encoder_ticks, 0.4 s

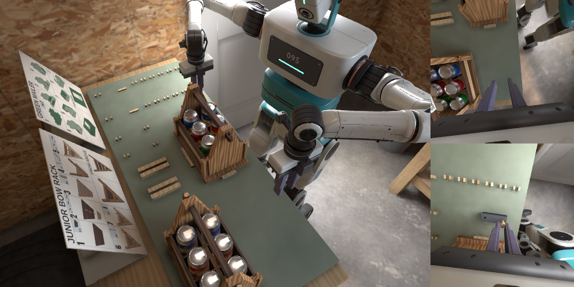R joints 115 92 -120 141 -94 87 153, 271 -336 91, 0 0 -100, -97 23 0, 12. L joints 128 46 -117 101 -65 87 -55, 450 241 241, 0 0 -100, -97 23 0, 32. Torso joints 387. Base. Camera 883 425 967, -43 -46 -78, -73 68 0
3357,3093,681,3653,973,3040,3787,12,3506,2571,714,3194,1312,3042,1420,32,387,0,0,2048

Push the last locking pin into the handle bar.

3438,3016,816,3644,1166,3148,3855,7,3505,2571,714,3193,1311,3042,1419,32,387,0,0,2048
